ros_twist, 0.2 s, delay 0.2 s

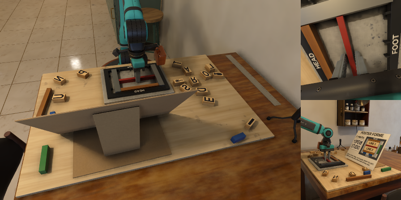R 533 117 43, 0 1 -100, -95 -31 0, 21. Camera 1215 202 593, -70 -2 -71, -6 100 3

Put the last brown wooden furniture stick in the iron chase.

twist: {linear: {x: 0.001, y: -0.002, z: 0.025}, angular: {x: 0.00, y: 0.00, z: 0.00}}
gripper: {position: 0.016}
